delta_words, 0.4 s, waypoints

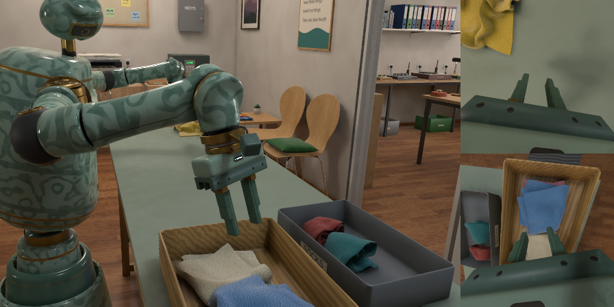R 28 287 606, 25 96 -9, -75 13 -65, 38. L -216 348 1796, 11 99 11, 32 7 -94, 34. Base. Camera 469, 1 28 96, 100 -2 0

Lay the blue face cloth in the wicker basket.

R left 1 down 4 away 33 tipnear 7 ccw 24 tipleft 10 B500500500
